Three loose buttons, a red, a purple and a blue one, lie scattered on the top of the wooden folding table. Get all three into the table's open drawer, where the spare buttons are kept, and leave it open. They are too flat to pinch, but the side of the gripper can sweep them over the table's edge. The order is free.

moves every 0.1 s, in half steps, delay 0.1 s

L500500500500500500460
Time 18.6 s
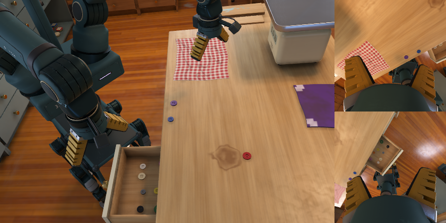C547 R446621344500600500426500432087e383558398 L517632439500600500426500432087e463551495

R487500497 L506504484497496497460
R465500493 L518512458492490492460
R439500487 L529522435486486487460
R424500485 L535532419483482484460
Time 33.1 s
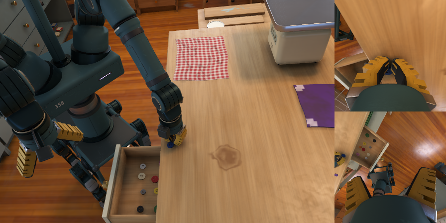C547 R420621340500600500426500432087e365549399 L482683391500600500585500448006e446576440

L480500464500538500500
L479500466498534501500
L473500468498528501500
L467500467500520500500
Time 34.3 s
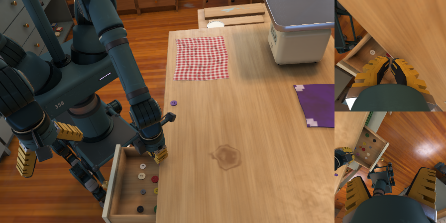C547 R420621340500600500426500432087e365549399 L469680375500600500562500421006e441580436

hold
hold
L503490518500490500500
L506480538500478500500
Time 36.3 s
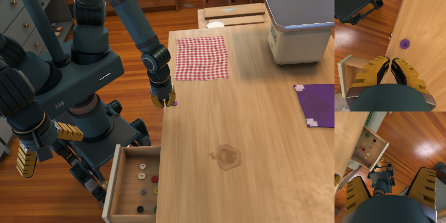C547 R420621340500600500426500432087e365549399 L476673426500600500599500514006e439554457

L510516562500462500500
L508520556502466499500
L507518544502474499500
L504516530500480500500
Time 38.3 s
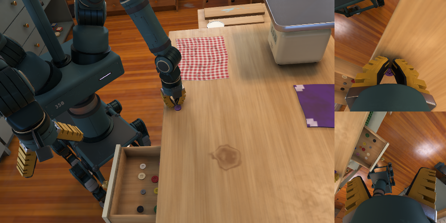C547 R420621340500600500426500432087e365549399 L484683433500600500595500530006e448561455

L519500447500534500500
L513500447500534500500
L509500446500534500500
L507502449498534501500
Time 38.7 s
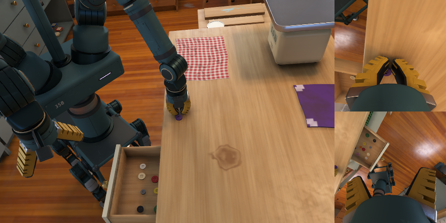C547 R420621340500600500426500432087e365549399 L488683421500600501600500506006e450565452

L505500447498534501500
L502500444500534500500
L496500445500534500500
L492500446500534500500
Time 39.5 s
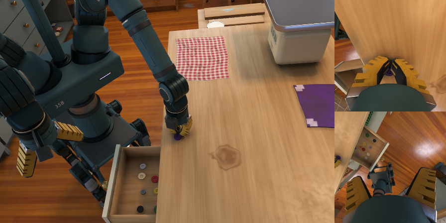C547 R420621340500600500426500432087e365549399 L487683399500600501590500457006e449573444

L477500450500534500500
L475500451500534500500
L471500452500534500500
L470500456500532500500
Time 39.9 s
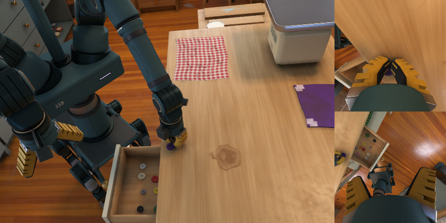C547 R420621339500600500426500432087e365549399 L482683388500600500577500436006e448577441

L462500458498526501500
L461502462500516500500
L460500465
L460498467500502500500
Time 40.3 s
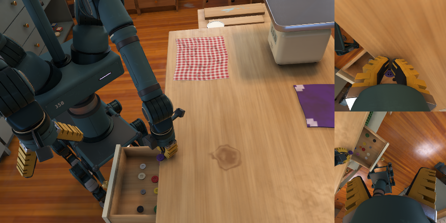C547 R420621340500600500426500432087e365549399 L475683380500600500564500423006e445580437

L471490476
L484480488
hold
L500492500
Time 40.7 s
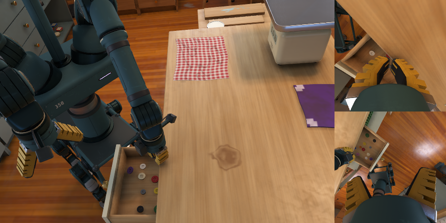C547 R420621339500600500426500432087e365549399 L469681375500600500563500422006e441580435

hold
hold
L500500500
L504494501500500500540
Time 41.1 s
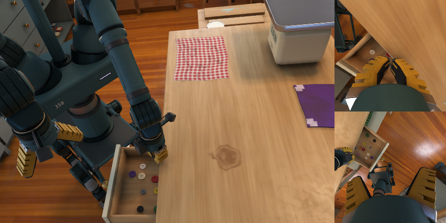C547 R420621339500600500426500432087e365549399 L469680375500600500563500422006e441580436

L518474506500500500540
L534452510500500500540
L543436514500500500540
L547426515500500500540
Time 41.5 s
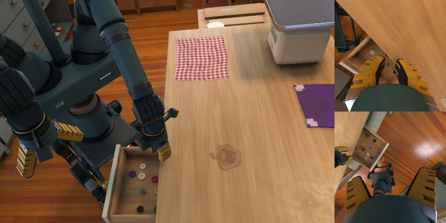C547 R420621339500600500426500432087e365549399 L472675376500600500563500422037e442577438

L547426515500500500540
L543434514
L534450510
L524466506
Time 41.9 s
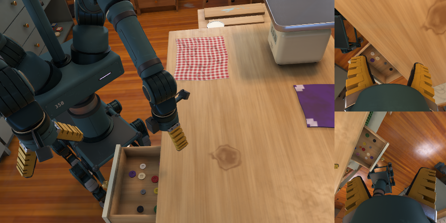C547 R420621340500600500426500432087e365549399 L482660379500600500563500422087e445571444

hold
hold
L500500500
hold
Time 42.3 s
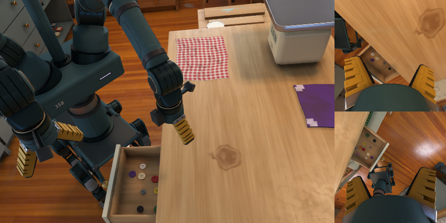C547 R420621340500600500426500432087e365549399 L485656380500600500563500422087e446570445

hold
hold
hold
hold
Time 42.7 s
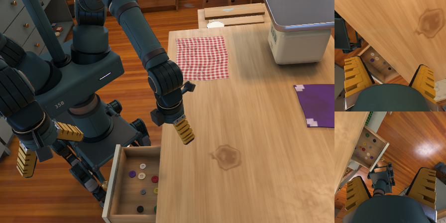C547 R420621340500600500426500432087e365549399 L485655380500600500563500422087e446570445

hold
hold
hold
hold
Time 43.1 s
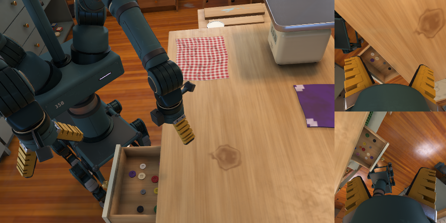C547 R420621340500600500426500432087e365549399 L485655380500600500563500422087e446570445

done
